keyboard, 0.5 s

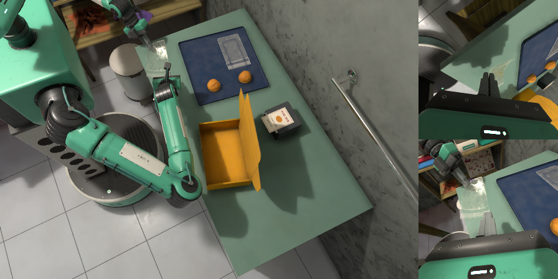R -180 1094 717, -8 58 81, 99 -1 10, 0. L -284 1145 909, 45 83 -32, 84 -52 -17, 2. Base. Camera 1187, 0 93 36, 100 0 0

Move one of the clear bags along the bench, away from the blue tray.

L> f2 s1 x2
